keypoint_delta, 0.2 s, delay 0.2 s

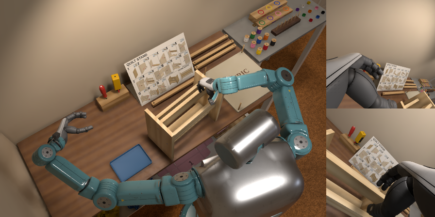R 177 1178 772, 3 100 4, -58 -2 81, 45, tips 15 17 124, 21 77 126, 4 77 125. L -339 1077 578, 85 30 42, 49 -21 -84, 64, tips 15 -7 124, 21 -86 125, 4 -86 125. Base. Camera 2397, -2 86 51, 100 2 0

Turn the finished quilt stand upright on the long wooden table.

R547484496503500495498501502t500500500i499500499m500501500 L500500500498501503502499496t500500500i500499500m500500500 B500500500
